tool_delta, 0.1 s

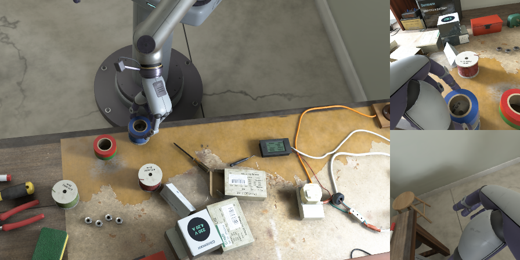R -251 935 883, -5 66 -75, -93 24 27, 106, tips 16 -12 136, 28 115 137, 6 116 138, -18 116 134. L -5 1131 619, -31 92 -22, -65 -3 76, 27, tips 17 -14 137, 26 -85 138, 6 -31 79, -11 -28 71. Camera 1199, 11 87 47, 99 -13 0

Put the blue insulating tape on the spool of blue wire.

R500500500 L500500500500500500498t500501500i500499500m500500501r500500500
